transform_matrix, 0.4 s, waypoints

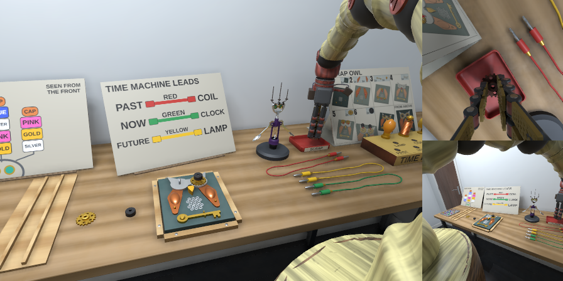R 590 -601 62, 0 0 -100, -65 76 0, 16. Base. Camera 63 215 463, 75 -49 -45, -54 -84 1
matrix: -0.758 -0.653 -0.003 0.590 -0.653 0.758 -0.004 -0.601 0.005 -0.001 -1.000 0.062; gripper: 0.016
base: 0.000 0.000 0.000

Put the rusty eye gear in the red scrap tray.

matrix: -0.757 -0.653 -0.004 0.598 -0.653 0.757 -0.004 -0.598 0.006 -0.001 -1.000 0.031; gripper: 0.012
